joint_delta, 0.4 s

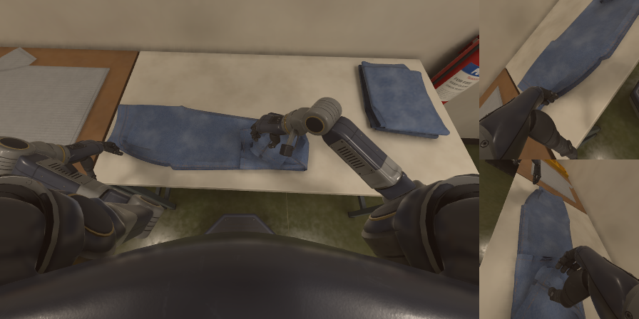R joints 62 45 -92 114 53 -68 -10, 401 -84 913, 0 1 -100, 55 83 1, 39, tips 15 20 124, 21 74 125, 4 74 125, -13 75 122, -27 77 109. L joints 44 21 19 96 23 -111 -75, 326 460 879, -14 5 -99, -91 38 15, 96, tips 15 12 123, 21 -106 124, 4 -106 125, -13 -107 122, -28 -104 102. Torso joints 621. Base. Head 0 66. Camera 92 0 1458, 41 0 -91, 0 -100 0

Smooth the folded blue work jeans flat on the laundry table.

R574455429494431535514501t500500500i500500500m500499500r500500500l500500500 L500500500500500500500500t500500500i500500500m500501501r500500500l500500500 B500500500
